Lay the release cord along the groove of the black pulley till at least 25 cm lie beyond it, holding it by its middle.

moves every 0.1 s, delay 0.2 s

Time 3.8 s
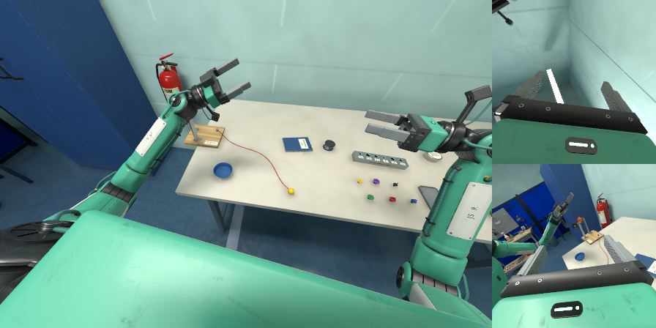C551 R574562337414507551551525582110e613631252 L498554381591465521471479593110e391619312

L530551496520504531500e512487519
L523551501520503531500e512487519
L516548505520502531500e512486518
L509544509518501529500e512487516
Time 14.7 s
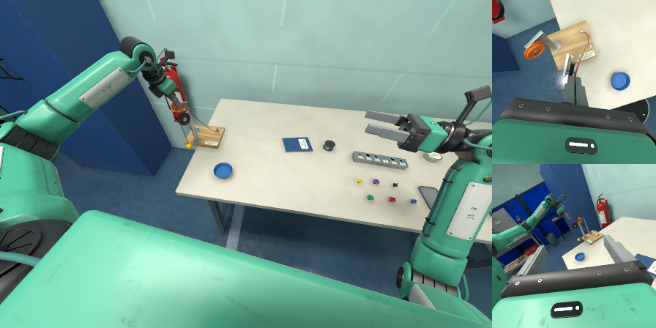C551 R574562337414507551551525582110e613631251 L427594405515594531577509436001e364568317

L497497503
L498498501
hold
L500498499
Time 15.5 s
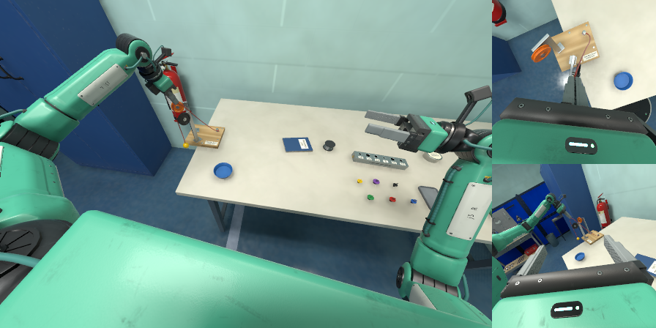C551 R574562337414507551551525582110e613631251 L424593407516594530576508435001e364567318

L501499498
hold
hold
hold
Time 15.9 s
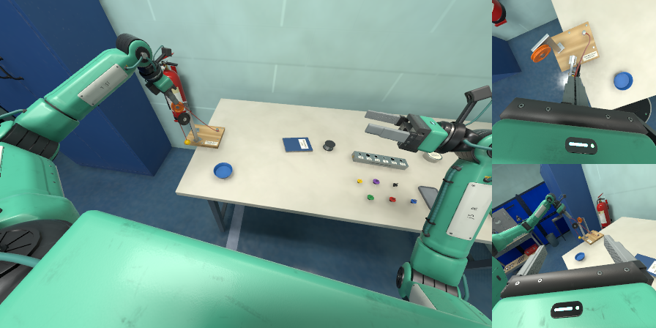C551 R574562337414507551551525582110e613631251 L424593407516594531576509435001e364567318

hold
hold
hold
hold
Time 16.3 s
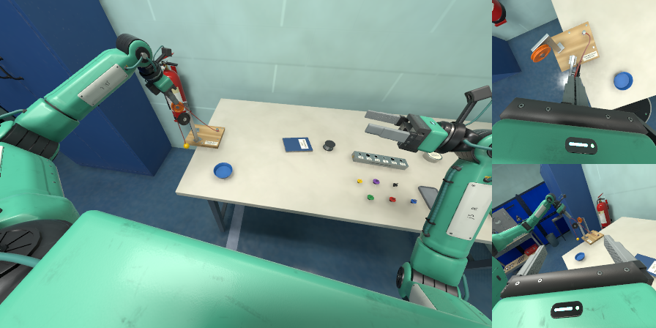C551 R574562337414507551551525582110e613631251 L424593407516594530576509435001e364568317

hold
hold
hold
hold
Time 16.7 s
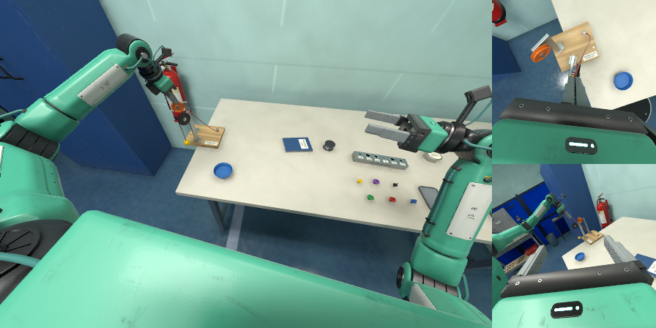C551 R574562337414507551551525582110e613631251 L424593407516594530576509435001e364568317

hold
hold
hold
hold
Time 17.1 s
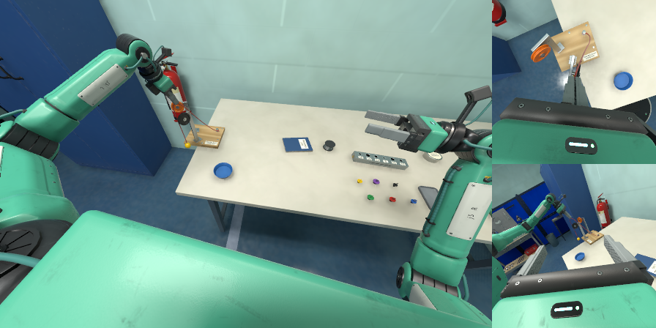C551 R574562337414507551551525582110e613631251 L424593407516594530576509435001e364568317

hold
hold
hold
hold
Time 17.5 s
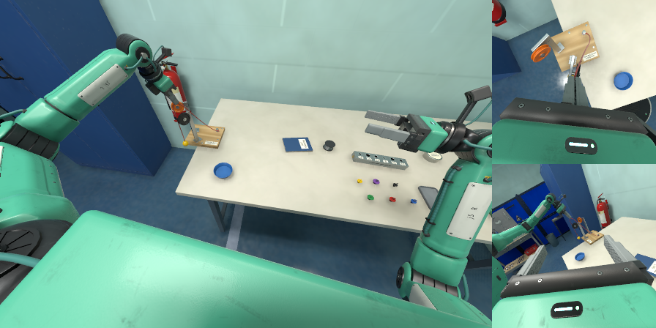C551 R574562337414507551551525582110e613631251 L424593407516594530576509435001e364568317

hold
hold
hold
hold
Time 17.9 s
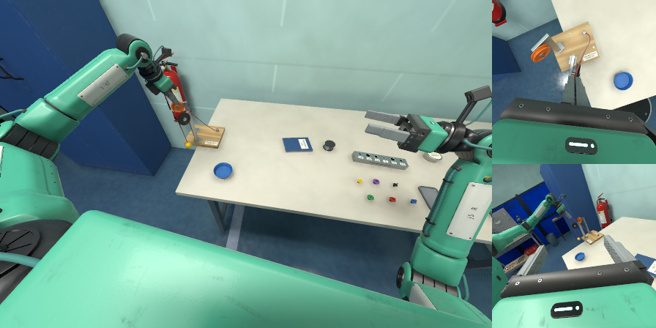C551 R574562337414507551551525582110e613631251 L424593407516594530576509435001e364568317

hold
hold
hold
hold
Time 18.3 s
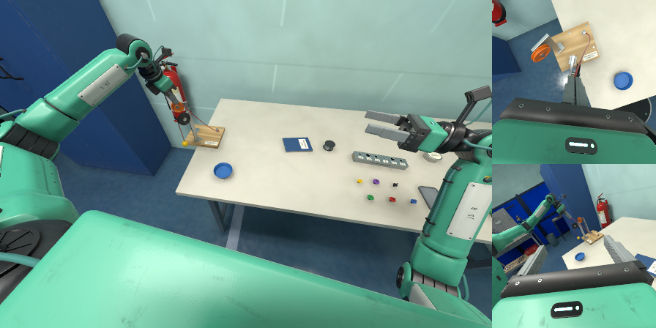C551 R574562337414507551551525582110e613631251 L424593407516594530576509435001e364568317

hold
hold
hold
hold
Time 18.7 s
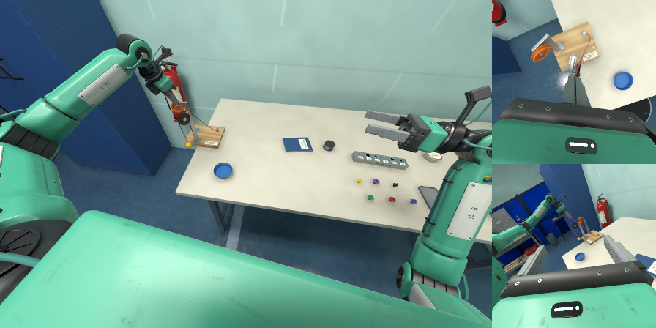C551 R574562337414507551551525582110e613631251 L424593407516594530576509435001e364568317

hold
hold
hold
hold
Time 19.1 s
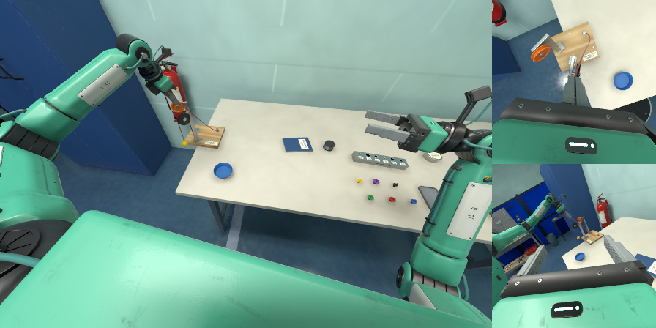C551 R574562337414507551551525582110e613631251 L424593407516594530576509435001e364568317

hold
hold
hold
hold
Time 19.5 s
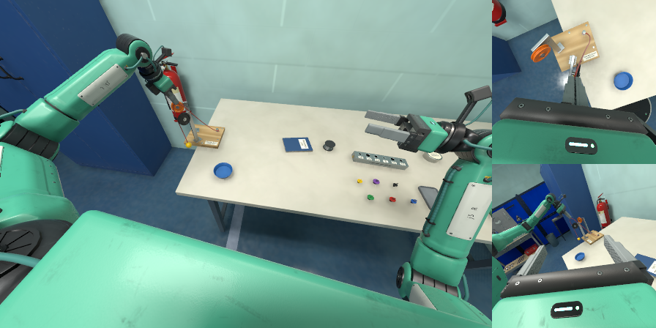C551 R574562337414507551551525582110e613631251 L424593407516594530576509435001e364568317

hold
hold
hold
hold
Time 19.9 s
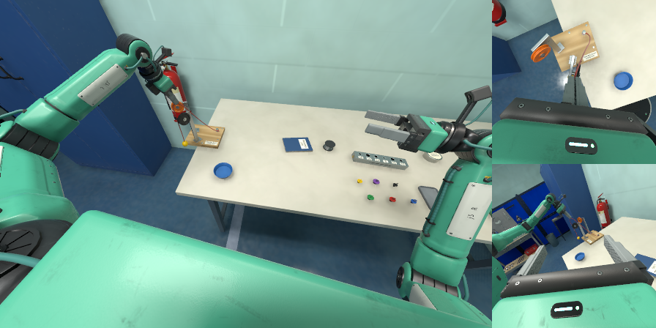C551 R574562337414507551551525582110e613631251 L424593407516594530576509435001e364568317

hold
hold
hold
hold
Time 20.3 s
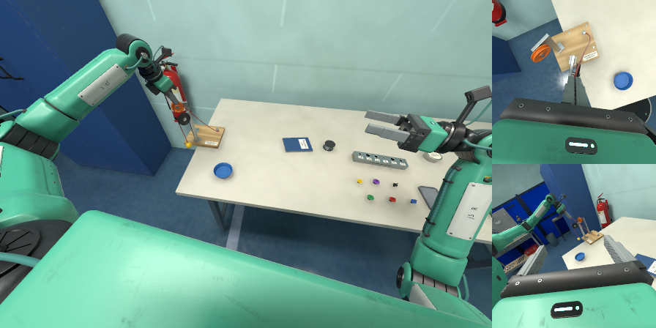C551 R574562337414507551551525582110e613631251 L424593407516594530576509435001e364568317

hold
hold
hold
hold
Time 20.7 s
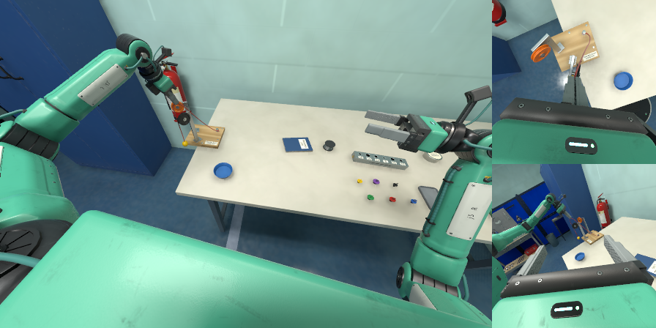C551 R574562337414507551551525582110e613631251 L424593407516594530576509435001e364568317

hold
hold
hold
L499498498
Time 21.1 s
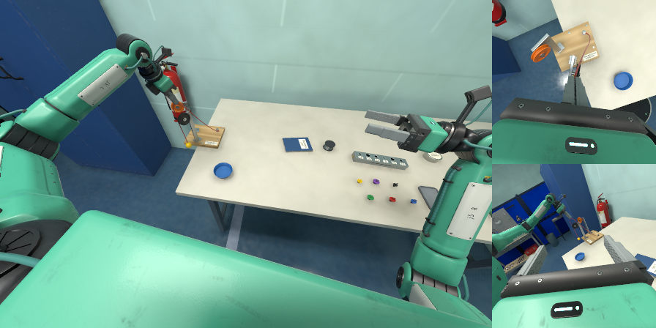C551 R574562337414507551551525582110e613631251 L424593407516594530576509435001e364568317

L497497498
L496499496
L496501495
L496503494
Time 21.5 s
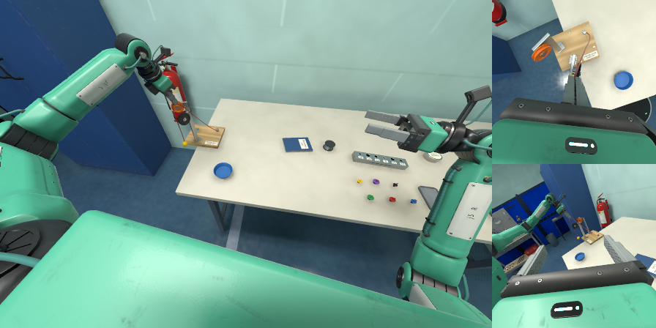C551 R574562337414507551551525582110e613631251 L423593407516594531576509435001e364567317

L497503494
L497504494
L497504494
L496505494501500499500
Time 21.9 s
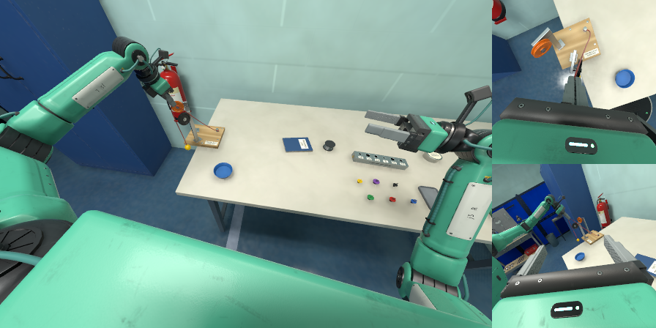C551 R574562337414507551551525582110e613631251 L422594405516594531576509435001e362567315

L496506494
L496507493501500499500
L497508492502500498500
L498510492504500497500
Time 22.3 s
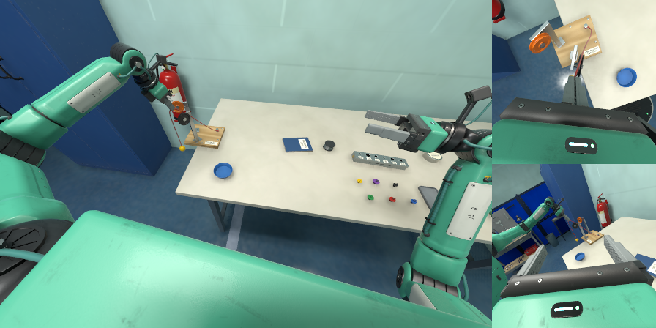C551 R574562337414507551551525582110e613631252 L420597403516593531576508435001e359567312

L497512492505500496500
L498513493505500495500
L500513494506500494500
L501513496507501494500
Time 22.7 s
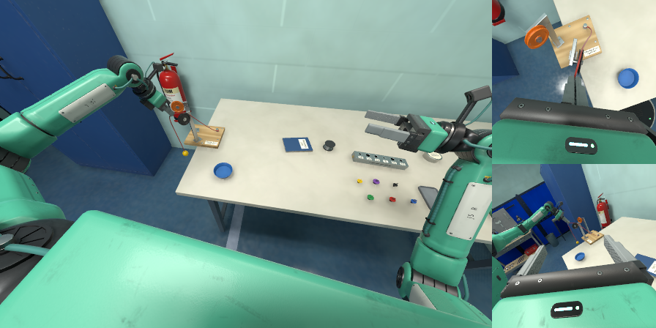C551 R574562337414507551551525582110e613631252 L418602400521591537576509436001e355567306

L502513497508501494500
L502510499506500495500
L501506499504500496500
L501502499
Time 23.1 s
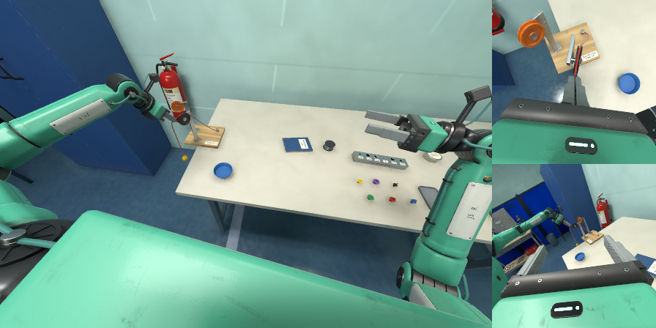C551 R574562337414507551551525582110e613631252 L419609399529584546576508436001e350566298

L501499499501500499500
L501499499
hold
hold
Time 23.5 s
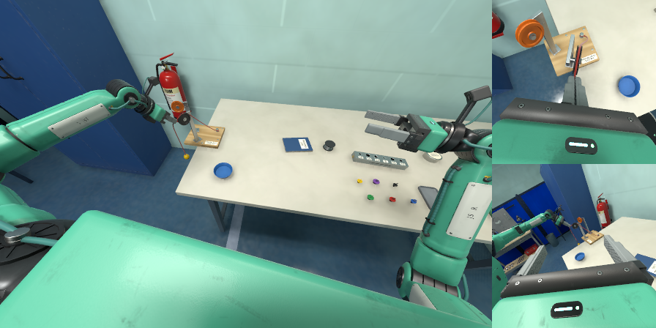C551 R574562337414507551551525582110e613631252 L419610399532582548577508436001e349566296

hold
hold
hold
hold
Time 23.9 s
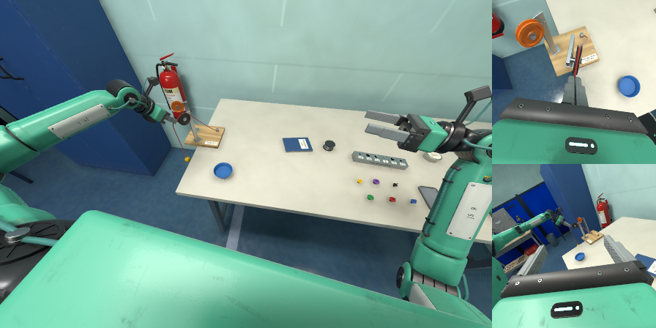C551 R574562337414507551551525582110e613631252 L419610399532582548577508436001e349566296

hold
hold
hold
hold
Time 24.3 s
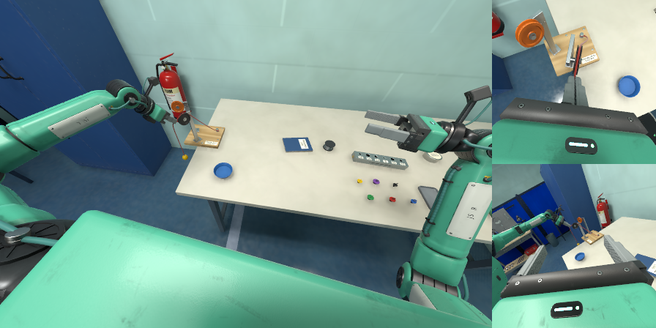C551 R574562337414507551551525582110e613631252 L419610399532582548577508436001e349566296

hold
hold
hold
hold
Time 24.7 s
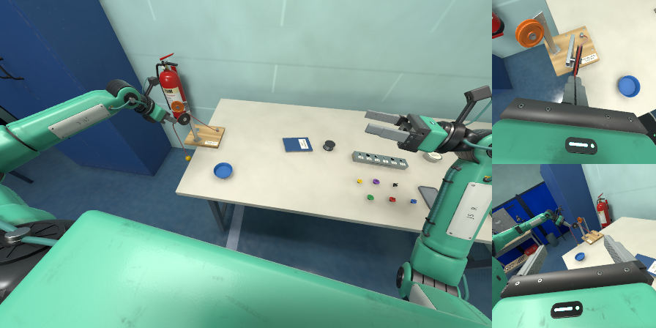C551 R574562337414507551551525582110e613631252 L419610399532582548577508436001e349566296

hold
hold
hold
hold
